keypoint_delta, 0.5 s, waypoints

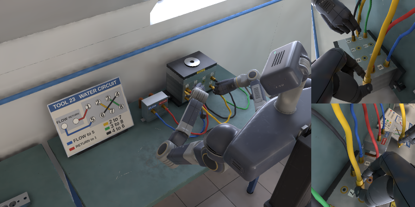R 344 1105 1357, -41 58 70, -81 11 -57, 3, tips 16 34 124, 16 60 125, 7 45 62, -10 43 55, -22 42 51. L 181 1044 1240, -53 58 62, -81 -12 -58, 3, tips 17 -34 124, 16 -58 125, 7 -45 62, -10 -43 55, -22 -42 51. Base. Camera 1220, 0 67 75, 100 0 0

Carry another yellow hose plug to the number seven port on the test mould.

R483562521498499499505498505t503532484i507469484m500500500r500500501l500500500 L483528523504501502497499497t500486495i503515494m500500500r500500501l500500499 B500500500
